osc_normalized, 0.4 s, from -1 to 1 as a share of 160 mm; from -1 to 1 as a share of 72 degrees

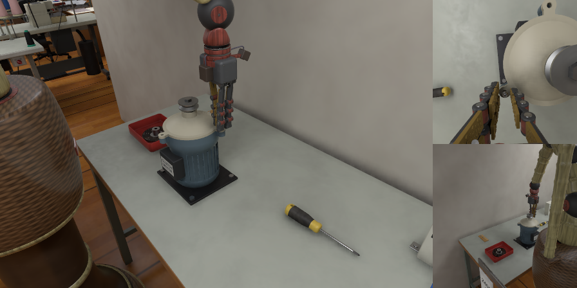R 579 -150 220, 0 0 -100, -19 98 0, 19. Base. Camera 278 -806 623, 33 76 -55, 90 -43 -5

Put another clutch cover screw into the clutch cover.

[0.001, 0.000, 0.077, 0.000, 0.000, 0.000, 0.71, 0.000, 0.000, 0.000]
